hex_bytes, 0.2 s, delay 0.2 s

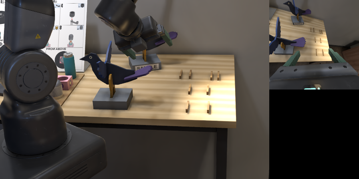R 18 409 1182, 37 66 65, 92 -35 -17, 102. Base. Camera 633, -3 41 91, 100 6 0

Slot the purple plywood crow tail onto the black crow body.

8398957BF80080080013B800800800
